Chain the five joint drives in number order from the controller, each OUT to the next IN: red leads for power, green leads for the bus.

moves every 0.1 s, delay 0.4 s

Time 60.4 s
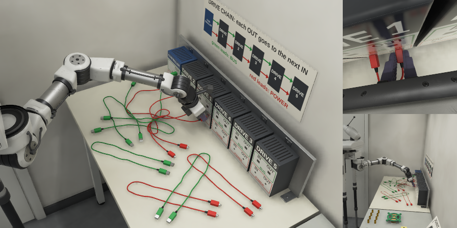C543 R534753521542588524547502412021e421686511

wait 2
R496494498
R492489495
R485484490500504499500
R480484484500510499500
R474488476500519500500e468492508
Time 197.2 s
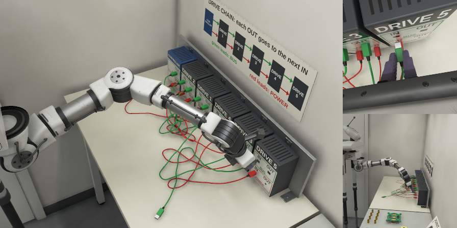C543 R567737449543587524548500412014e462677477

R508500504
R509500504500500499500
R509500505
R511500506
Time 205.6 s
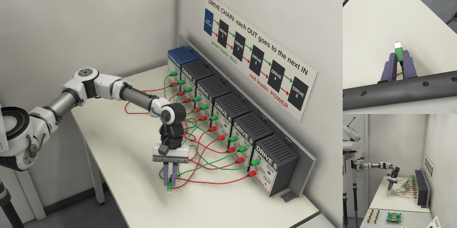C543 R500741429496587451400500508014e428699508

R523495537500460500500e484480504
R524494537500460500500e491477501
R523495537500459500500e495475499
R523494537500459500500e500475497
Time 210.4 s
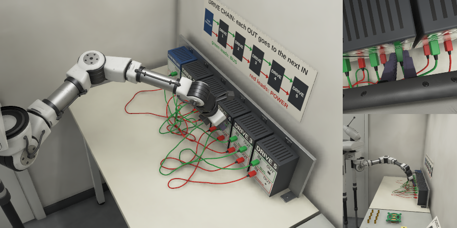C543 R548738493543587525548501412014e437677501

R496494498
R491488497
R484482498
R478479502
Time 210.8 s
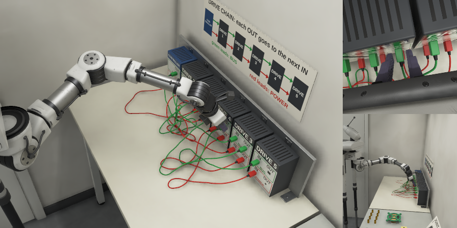C543 R549738493543587525548501412027e437677501

R470479511e470484511
R464482519e461485514
R459484526e455488515
R458485528499500500500e453491514
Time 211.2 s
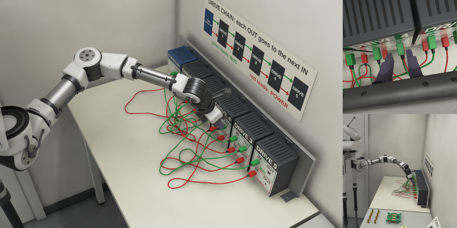C543 R544732492543587525548501412027e434675502

R458486529e452493512
R460487528500500499500e454494509
R466489524
R474491518
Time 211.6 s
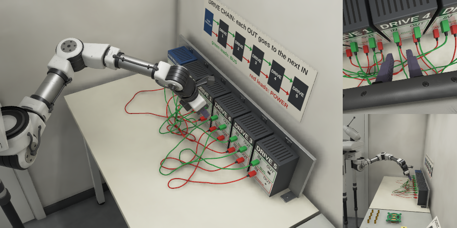C543 R529725500543587525548501412027e420669507

R486495510
R495499503
hold
R500501500
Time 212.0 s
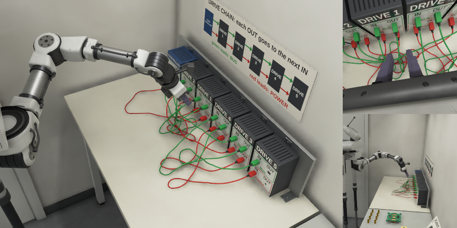C543 R514720510544586524548500412027e401667511

hold
hold
hold
hold
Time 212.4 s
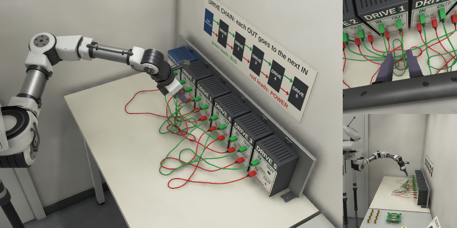C543 R512719511544587524548500412027e397667512

R500500501
hold
hold
hold
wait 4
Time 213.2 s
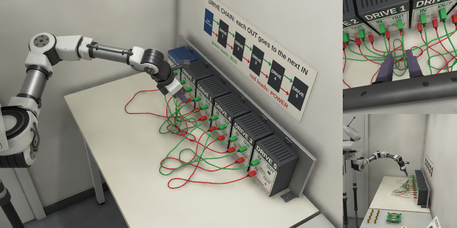C543 R512719512544587524548500412027e397667512

hold
hold
hold
hold
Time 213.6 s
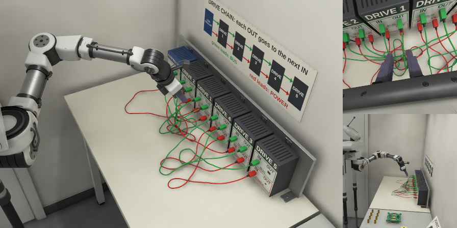C543 R512719512544587524548500412027e397667512

hold
hold
hold
hold
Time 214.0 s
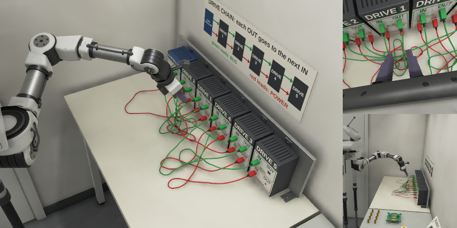C543 R512719512544587524548500412027e397667512

done
